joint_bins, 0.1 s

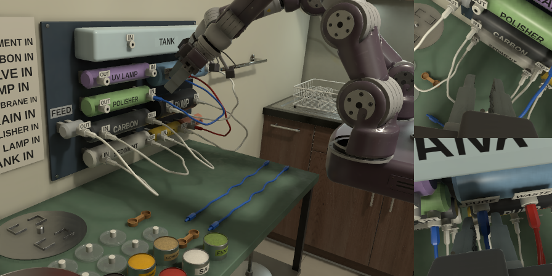R joints -26 50 -9 73 141 -36 -131, 672 11 1178, 65 -10 -75, -1 -99 12, 22. L joints -9 24 -7 116 117 -23 -92, 557 190 1183, 59 26 -76, 41 -91 1, 21. Torso joints 806. Base. Camera -69 1041 1398, 49 -81 -32, -85 -53 6

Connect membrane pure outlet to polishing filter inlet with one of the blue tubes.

128 129 128 127 129 128 127 74 128 128 128 128 128 128 128 57 128 128 128 128
